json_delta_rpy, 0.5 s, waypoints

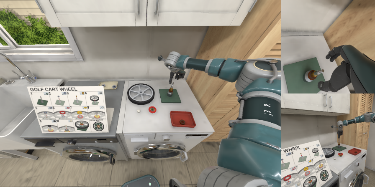R 609 -417 1028, 1 -3 -100, 43 -90 3, 66, tips 15 6 125, 23 87 126, 7 87 126, -10 40 66, -21 39 59. Base. Camera 132 -27 1453, 68 -19 -71, -27 -96 0

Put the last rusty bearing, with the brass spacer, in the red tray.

{"arm": {"position": {"x": 0.1, "y": -2.9, "z": -97.2}, "rotation": {"roll": -0.3, "pitch": -0.1, "yaw": -0.4}, "thumb": {"thumb_x": 0.0, "thumb_y": -0.1, "thumb_z": 0.0}, "index": {"index_x": -0.1, "index_y": -0.2, "index_z": 0.0}, "middle": {"middle_x": 0.0, "middle_y": -0.2, "middle_z": 0.0}, "little": {"little_x": 0.2, "little_y": 0.0, "little_z": 0.1}}}
